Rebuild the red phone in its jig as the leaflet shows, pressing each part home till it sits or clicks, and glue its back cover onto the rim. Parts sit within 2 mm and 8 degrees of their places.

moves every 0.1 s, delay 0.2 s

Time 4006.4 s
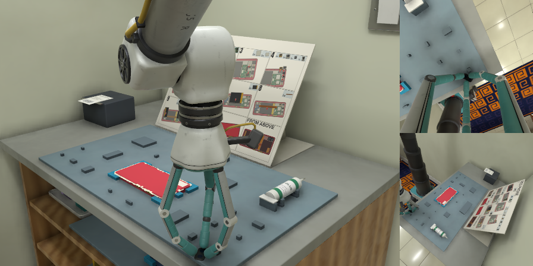C520 R503598382500600500475500403014t500487699i512507699m488507699e509467311

Rt500505500i496498500m504498500
Rt500507499i495497499m506496499
Rt500507499i494497499
Ri499499500m501499500
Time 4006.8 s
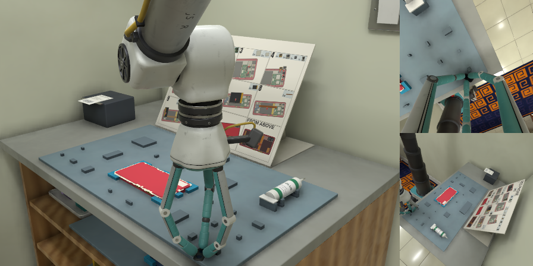C520 R503597382500600500475500403010t500490700i510506700m489506700e508467311

Rt500504498i493496497m506496497
Rm507496497
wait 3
R499502499
hold
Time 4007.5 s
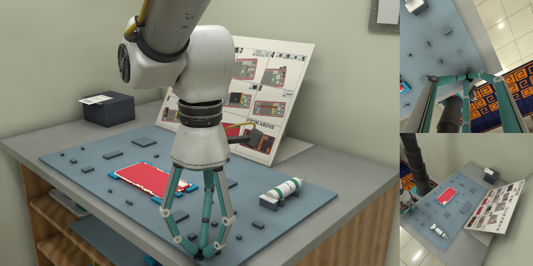C520 R503597382500600500475499403007t500493699i510505700m490505700e509467311

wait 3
R499501499
R499500499
R499499499
hold
R498497500
R498497500
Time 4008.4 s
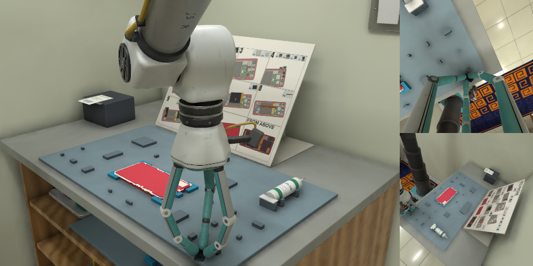C520 R503597382500600499475499403006t500493699i510505700m490505700e508466311

R498497500
hold
hold
hold
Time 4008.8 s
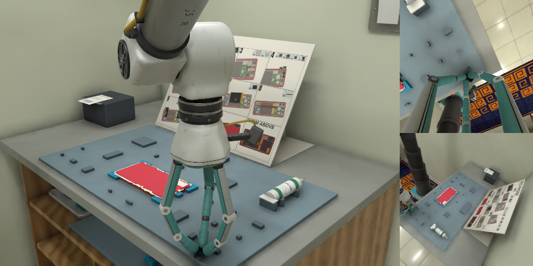C520 R503596382500600499475499403006t500493699i510505700m490505700e508466310

R499498500
R500496501
R500494503
R500494505
R499494507
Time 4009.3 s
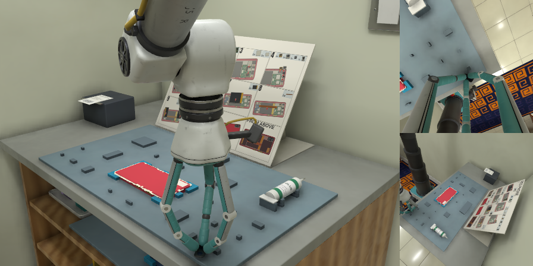C520 R503595382500600499475499403006t500493699i510505700m490505700e508466310

R498495509
R498496509
R498497509
hold
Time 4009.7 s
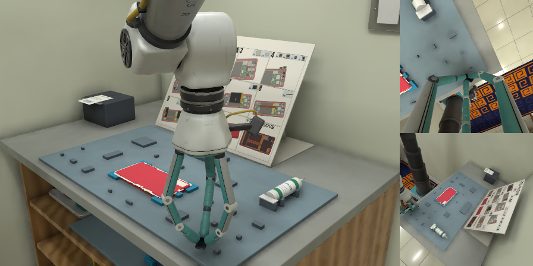C520 R504593385500600499475499403006t500493699i510505700m490505700e508466310

hold
hold
hold
R497500503500504500500
R496499508500510500500
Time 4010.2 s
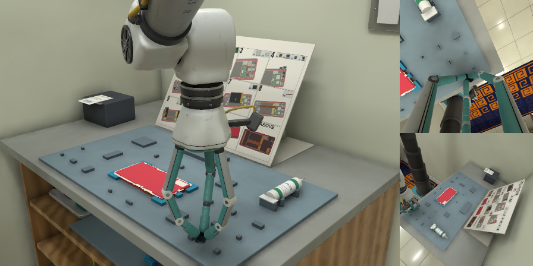C520 R504593387500600499475499403006t500493699i510505700m490505700e509466312

R495499516500520500500
R494499523500530499500
R493500528500536499500
R492501531500539499500
